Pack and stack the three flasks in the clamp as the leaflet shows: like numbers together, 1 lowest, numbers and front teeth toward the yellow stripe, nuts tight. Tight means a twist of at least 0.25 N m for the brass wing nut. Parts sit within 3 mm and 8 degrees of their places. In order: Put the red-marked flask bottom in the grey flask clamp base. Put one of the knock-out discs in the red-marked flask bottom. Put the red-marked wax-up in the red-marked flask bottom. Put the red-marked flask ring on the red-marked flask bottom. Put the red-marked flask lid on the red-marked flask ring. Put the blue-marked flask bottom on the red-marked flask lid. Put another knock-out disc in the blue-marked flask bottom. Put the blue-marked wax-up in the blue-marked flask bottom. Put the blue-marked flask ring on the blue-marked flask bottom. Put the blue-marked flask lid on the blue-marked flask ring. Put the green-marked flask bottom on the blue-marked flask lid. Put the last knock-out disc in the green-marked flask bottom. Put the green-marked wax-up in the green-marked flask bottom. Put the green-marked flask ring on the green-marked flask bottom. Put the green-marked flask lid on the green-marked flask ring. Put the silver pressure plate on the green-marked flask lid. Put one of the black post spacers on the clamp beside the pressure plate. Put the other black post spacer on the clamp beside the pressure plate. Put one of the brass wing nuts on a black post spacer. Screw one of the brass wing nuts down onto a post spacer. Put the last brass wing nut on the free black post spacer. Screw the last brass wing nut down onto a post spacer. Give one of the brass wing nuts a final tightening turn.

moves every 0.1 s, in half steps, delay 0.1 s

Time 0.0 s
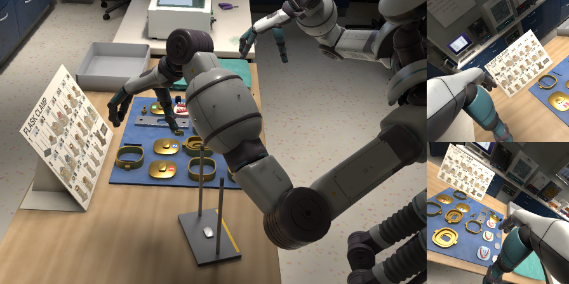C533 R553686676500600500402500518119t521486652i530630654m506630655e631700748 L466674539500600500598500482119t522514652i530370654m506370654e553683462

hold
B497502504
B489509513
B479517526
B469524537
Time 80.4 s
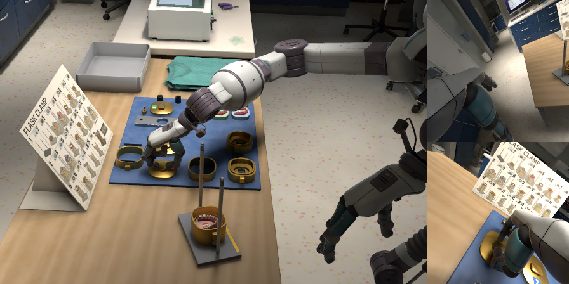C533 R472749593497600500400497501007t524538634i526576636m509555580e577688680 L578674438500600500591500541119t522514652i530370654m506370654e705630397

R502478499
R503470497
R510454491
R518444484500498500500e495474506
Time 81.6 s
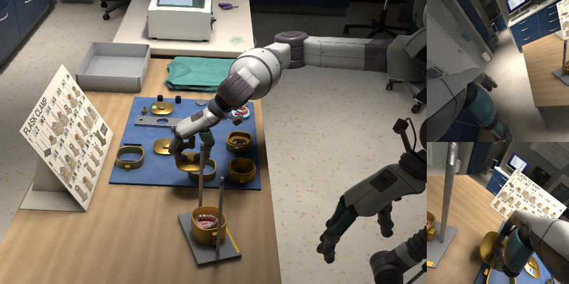C533 R499727571496600499401496489007t524538634i526575636m509556579e576680680 L578674438500600500591500541119t522514652i530370654m506370654e705631397

R586482426499488498500e484500475
R585488427501488498500e481500470
R576490427501488498500e478500463
R565490424500490500500e476502455
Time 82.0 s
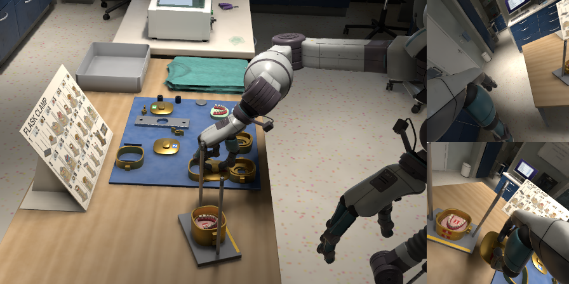C533 R516724556496600499402496481007t524538634i526575636m509556579e572681674 L578674438500600500591500541119t522514652i530370654m506370654e705630397

R550494422500490500500e472504448
R535498416499490498500e469504438
R514500414499490498500e467500433
R495500414499492498500
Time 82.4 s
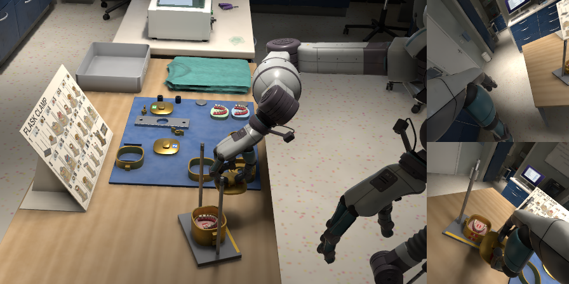C533 R523723540497600499404496474007t524538634i526575636m509556579e566681662 L578674438500600500591500541119t522514652i530370654m506370654e705630396

R476502420500492500500
R459500425500492500500
R445502441500492500500
R442506459498494501500e487498458
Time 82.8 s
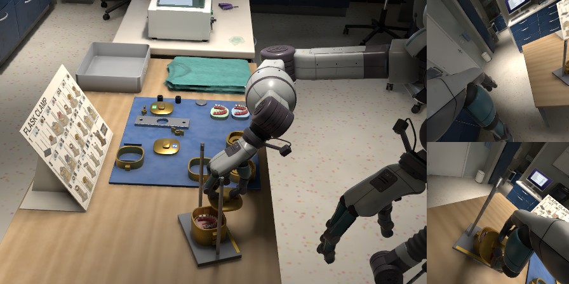C533 R516724525498600500405498469007t524538634i526575636m509556579e561682647 L578674438500600500591500541119t522514652i530370654m506370654e705631396

R451518477e495502476
R467526487499498502500e498508488
R484528496
R494522500
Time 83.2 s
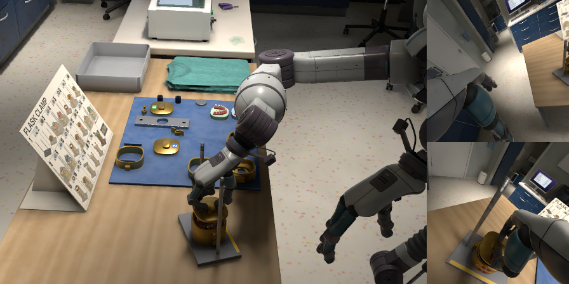C533 R509729521497600499406497467007t524538634i526575636m509556579e560683643 L578674438500600500591500541119t522514652i530370654m506370654e705631397

R496510501498500501500
hold
R501498502
hold
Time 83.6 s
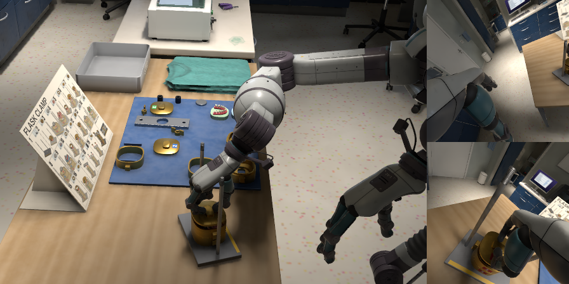C533 R508731521497600499406497467007t524538634i526575636m509556579e561684644 L578674438500600500591500541119t522514652i530370654m506370654e705631397

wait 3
R500498500
R501502502499498498500
R502506501499498496500
R502508501
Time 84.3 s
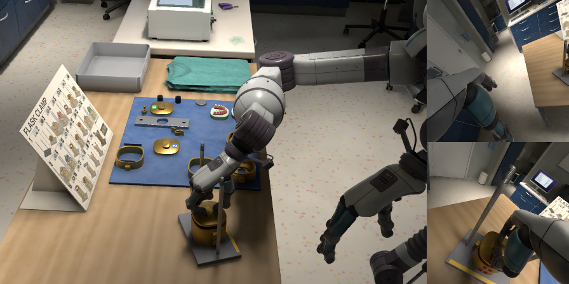C533 R509732521498600498406498466007t524538634i526575636m509556579e561685644 L578674438500600500591500541119t522514652i530370654m506370654e705631397

R502508501
R500510500
R500510500
R500508500
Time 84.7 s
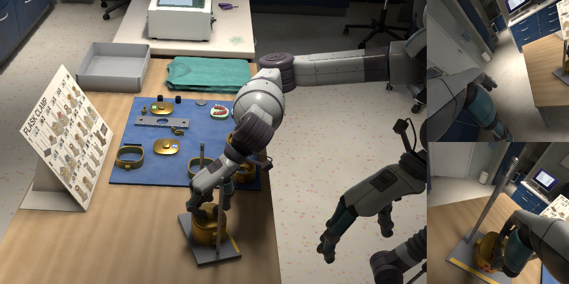C533 R509734521499600498406498466007t524538634i526575636m509556579e561686644 L578674438500600500591500541119t522514652i530370654m506370654e705631397

R501506502
hold
R500498500
hold
hold
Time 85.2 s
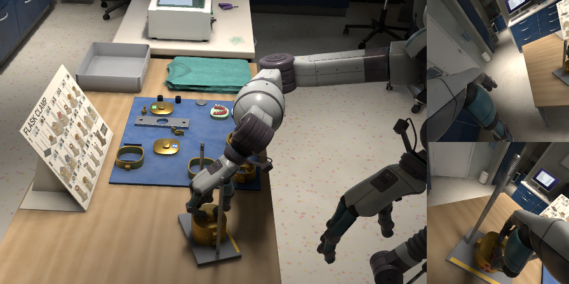C533 R509734521499600498406498466007t524538634i526575636m509556579e561687644 L578674438500600500591500541119t522514652i530370654m506370654e705631397

hold
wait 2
R500500500t501515493i503486493
Rt500507497i501494497
Rt500499500i499500500
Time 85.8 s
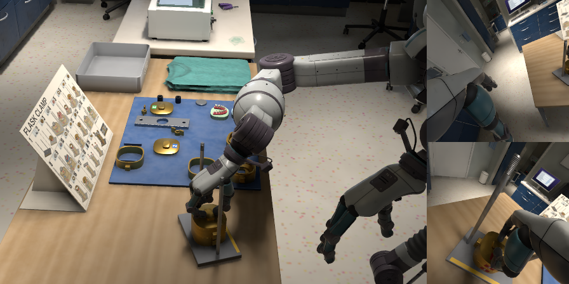C533 R509734521499600498406498466007t525538634i527575636m509556579e561687644 L578674438500600500591500541119t522514652i530370654m506370654e705631397

Ri499501500
hold
R501500502t500498500i500502500
Rt500496500i499505500m500499506
Rt500497500i500505500m500498509
Rm500498509
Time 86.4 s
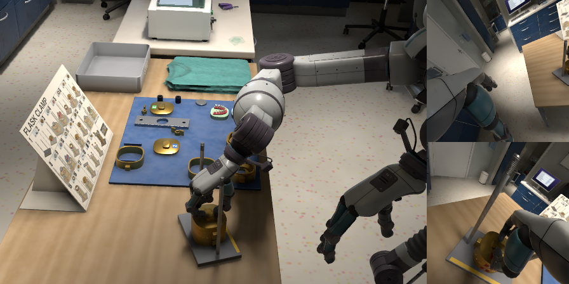C533 R509734521499600498406498466012t524535634i526579636m509555582e561687644 L578674438500600500591500541119t522514652i530370654m506370654e705631397

Rt500500499m500500507
Ri500501499m500501505
R500488500502500499500m500501504
R500470500
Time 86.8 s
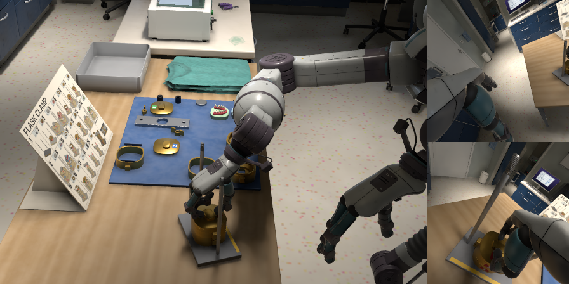C533 R509734521499600498406498466013t524534633i526581636m509554590e561687644 L578674438500600500591500541119t522514652i530370654m506370654e705631397

R499454498502500499500
R502450499503500497500
R502462499
R500482500
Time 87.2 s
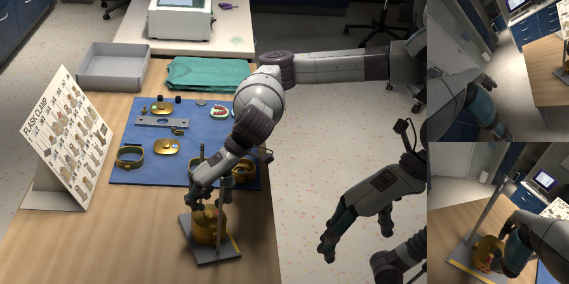C533 R509725521500600500406500466013t524534633i526582635m509555593e560682643 L578674438500600500591500541119t522514652i530370654m506370654e705630397

hold
hold
hold
hold
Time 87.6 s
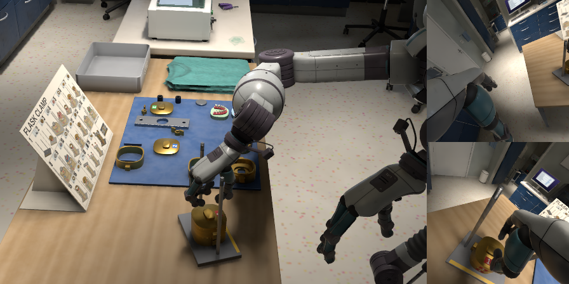C533 R509724521500600500406500466013t524534633i526582635m509555593e560682643 L578674438500600500591500541119t522514652i530370654m506370654e705631397

Rt500500501i500500501
Rt500496506i499507509m499500508
Rt500482517i501523519m498508531
Rt501468520i501539518m499538555
Rt499461513i505535509m500567552
Rt499470503i507523500m501560530
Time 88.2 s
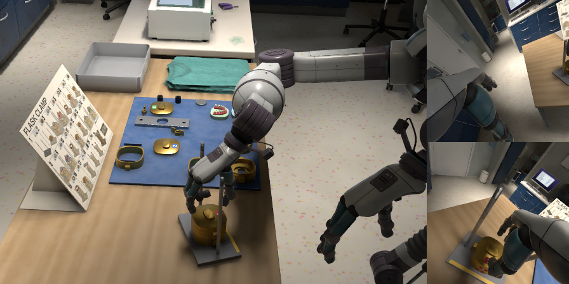C533 R509724521500600500406500466078t525504654i527620656m506586647e560682643 L578674438500600500591500541119t522514652i530370654m506370654e705631397

Rt497483498i507510498m503542507
Rt498492498m502519500
hold
Ri500501500
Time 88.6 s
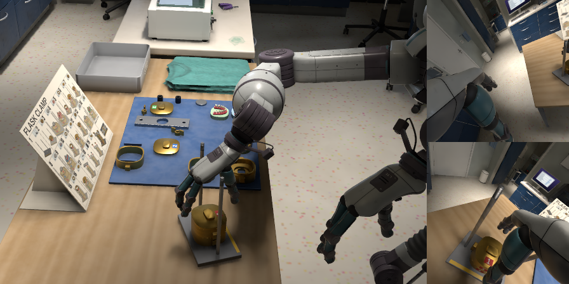C533 R509724521500600500406500466119t522487652i534629654m509629655e560682643 L578674438500600500591500541119t522514652i530370654m506370654e705631397

hold
hold
R517492507t500509502i500493501m500497500e502492512
R538488516500502500500t500511502i500490501m500493500e504490522
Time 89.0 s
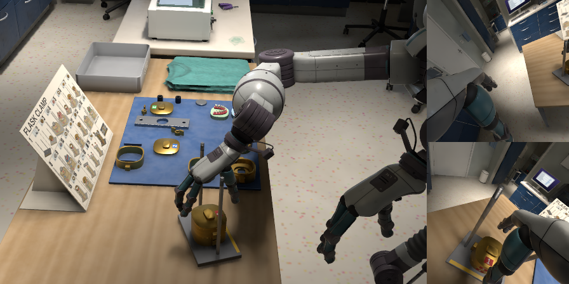C533 R510724522500600500406500466119t522488652i534628654m509630655e560681643 L578674438500600500591500541119t522514652i530370654m506370654e705631397

R561490530500506500500i500494501m500490500e508498535
R575500540500508500500i500496500m500495500e513506544
R577506554500510500500i500497500m500495500
R567506563500512500500t499501500i500499500m500499500
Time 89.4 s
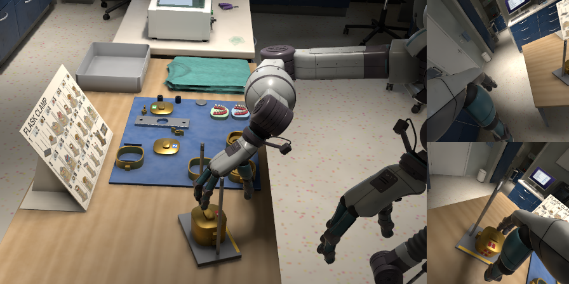C533 R524723529499600499404499471103t522497654i533619655m509621655e563682652 L578674438500600500591500541119t522514652i530370654m506370654e706631397

R553508574501512498500t500510501i500497501m500495500
R539506582501512498500t500500499i500500499m500499500e529500569
R524504595502514499500t500504500i500497500m500497500e536494579
R515506606502514499500t500494499i500501499m500501500e545498587
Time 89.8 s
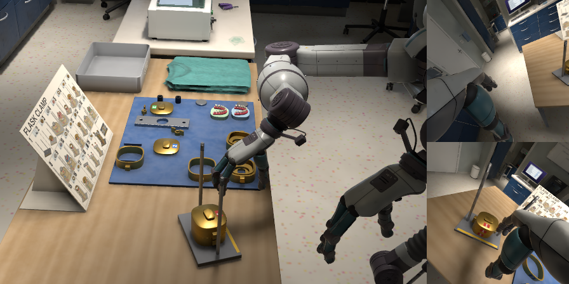C533 R532724546499600499402499480097t522501653i533618655m509618655e569683667 L578674438500600500591500541119t522514652i530370654m506370654e706630397

R509508612501516498500e550498591
R505510615501516498500m500501500e554494590
R501506615502516499500e560490589
R500504613502514499500e566490587
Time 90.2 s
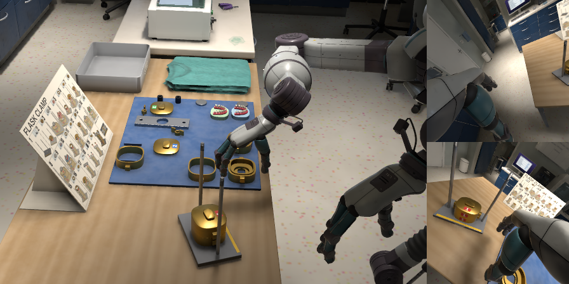C533 R534726566500600499401499489101t521497653i533619654m509619655e577683681 L578674438500600500591500541119t522514652i530370654m506370654e706631397

R500504613502516499500e567486584
R503508614501516498500
R505508613499516498500
R503508614500516500500
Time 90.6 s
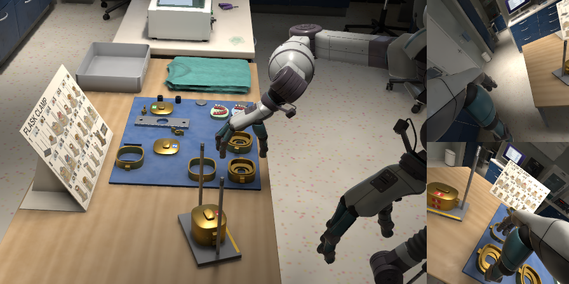C533 R534727592500600499400500501101t521497653i533619654m509619655e595680703 L578674438500600500591500541119t522514652i530370654m506370654e706631397

R503508614502516499500e582480572
R503508614502514499500e585476567
R503506614500514500500e587474562
R504508611500516500500e585478554
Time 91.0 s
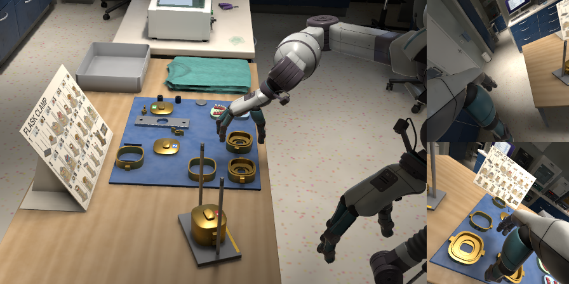C533 R534728613500600500401500510101t521497653i533619654m509619655e608677714 L578674438500600500591500541119t522514652i530370654m506370654e706630397

R503512601500514500500e575478542
R502522585500512500500
R502532554500508500500
R499532525
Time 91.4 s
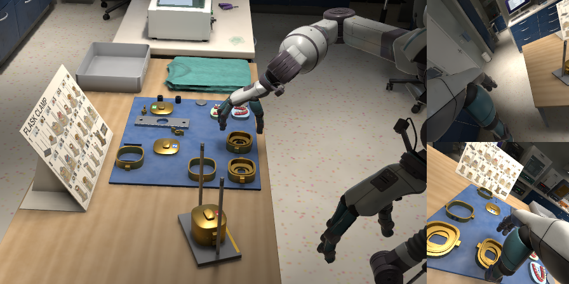C533 R535733633500600499402500520101t521497653i533619654m509619655e626673724 L578674438500600500591500541119t522514652i530370654m506370654e706630397

R498520507
hold
R502502499
hold
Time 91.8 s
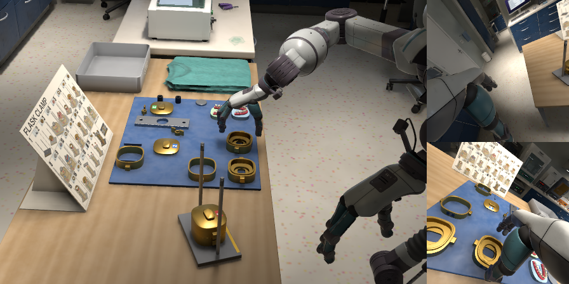C533 R535735634500600500402500521101t521497653i533619654m509619655e627674725 L578674438500600500591500541119t522514652i530370654m506370654e705631397

hold
hold
R497512497
R496526495
R499538496
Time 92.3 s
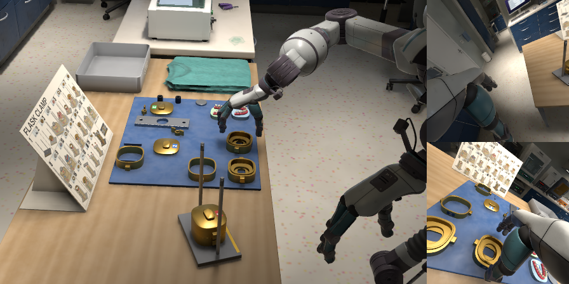C533 R535737634500600500402500520101t521497653i533619654m509619655e626675724 L578674438500600500591500541119t522514652i530370654m506370654e705631397

R499538498
R500536500502498499500
R500528500
R500516500
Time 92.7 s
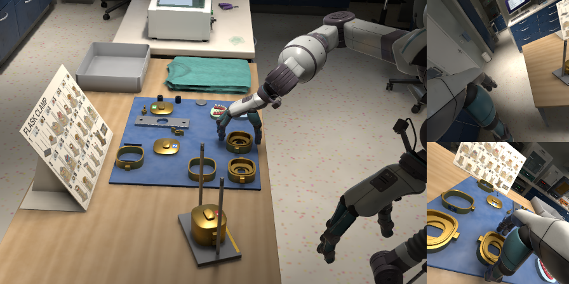C533 R535743633500600500402500520101t521497653i533619654m509619655e626677724 L578674438500600500591500541119t522514652i530370654m506370654e705631397

hold
hold
hold
Rt500504500i500496500m500497500
Rt500507500i500492500m500493500
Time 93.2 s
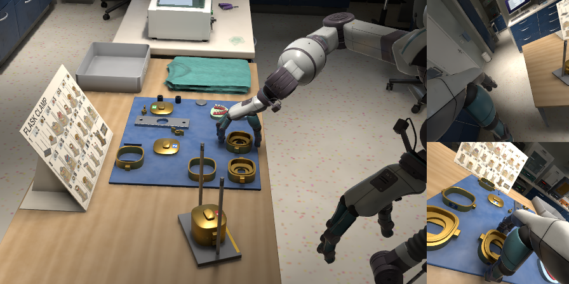C533 R535746633500600500402500520101t521497653i533619654m509619655e626678723 L578674438500600500591500541119t522514652i530370654m506370654e705631397

Rt500510500i500489500m500490500
Rt500510500i500494500m500489500
Rt500505500i500494500m500495500
Rt500501500i500498500m500500499
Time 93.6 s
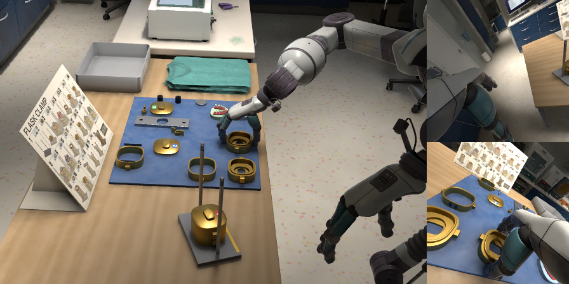C533 R535746633500600500402500520081t522507653i534609654m509609654e626678723 L578674438500600500591500541119t522514652i530370654m506370654e705631397

Rt500513500i500492500m500494499
Rt501528498i499486500m500487498
Rt502537496i499481500m499482498
Rt502534497i499482500m499484498
Rt502532497i499482499m499484498
Rt502529497i499484499m500485498
Rt501528497m500486498
Rt501527498i499485500m500487499
Rt501525499i499486500m500488499
R499490498t501523499i499487500m500489499
R499474496t501522499i499487500
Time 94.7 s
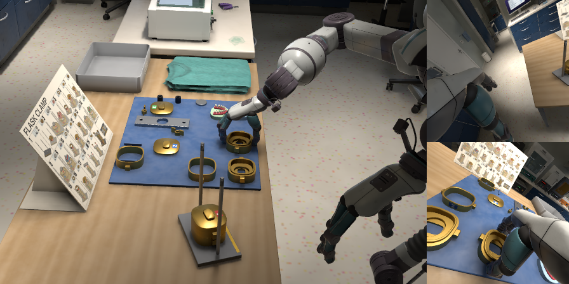C533 R535745633501600500402500520080t522508653i534608655m509608655e626678723 L578674438500600500591500541119t522514652i530370654m506370654e705631397

R499450484498498501500t501524499
R499432463498496501500t501525498i499487499m499488498e474482491
R496428437500492500500e449488478
R492440411502488499500t502526498i499486499e426498464
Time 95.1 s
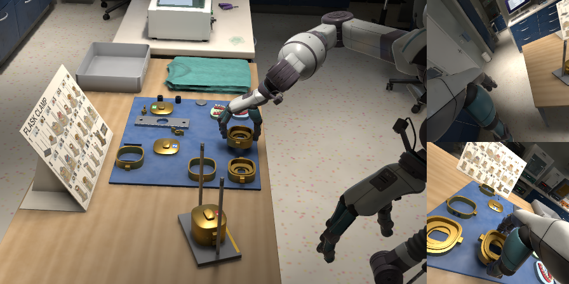C533 R534736628500600499402500518080t521507653i533608655m509608654e624676723 L578674438500600500591500541119t522514652i530370654m506370654e705631397

R492460396502486499500e417512454
R492470390500486500500t502525498i499487500m500489499e412512443
R492476390500486500500t501524499e413514438
R492478390500486500500i500488500e412512430
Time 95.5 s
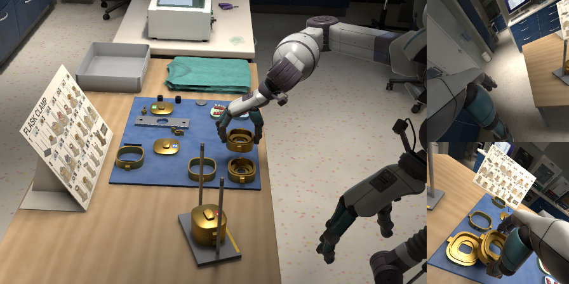C533 R532727605500600500400500507080t522508653i533608654m509608654e603678710 L578674438500600500591500541119t522514652i530370654m506370654e705631396

R493484387500486500500e416510429
R493484387498484501500i499487500e423512425
R492486390500484500500t501525498e426510422
R492486390500486500500t501526498i499486500m500488499e428506419
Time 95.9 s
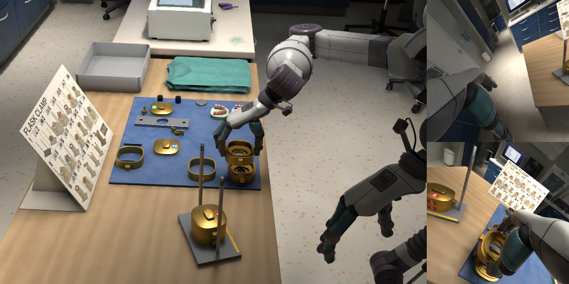C533 R531725582500600500400500496080t522507653i533608655m509608655e587681695 L578674438500600500591500541119t522514652i530370654m506370654e705630396

R491484388498486501500t501527498e431502414
R494484389498486501500e436502413
R492482390500486500500t501526498m499488498e440500411
R494484389500486500500e445500406
